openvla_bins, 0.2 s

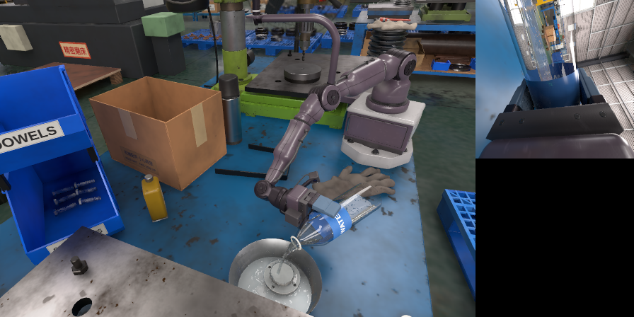R 212 144 627, 76 32 -57, -10 -80 -59, 69. Camera 591, -6 -82 -57

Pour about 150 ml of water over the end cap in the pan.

128 128 128 129 129 127 177
